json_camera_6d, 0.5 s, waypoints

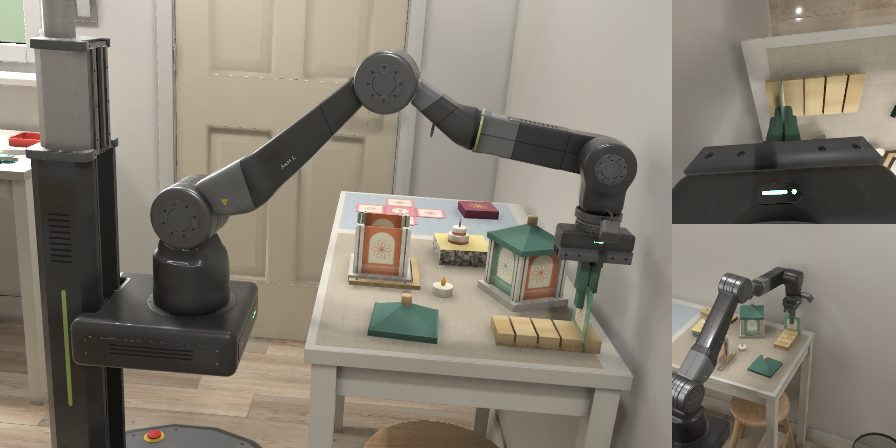R 399 123 1143, -6 95 30, -100 -8 5, 1. Base. Camera 517, 6 -95 -30
{"arm": {"position": [0.399, 0.123, 1.143], "rotation": [-0.070, 0.296, -0.953, -0.996, -0.075, 0.050], "gripper": 0.001}, "base": [0.000, 0.000, 0.000]}

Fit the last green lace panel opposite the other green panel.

{"arm": {"position": [0.358, 0.074, 1.147], "rotation": [-0.069, 0.297, -0.952, -0.996, -0.076, 0.049], "gripper": 0.000}, "base": [0.000, 0.000, 0.000]}
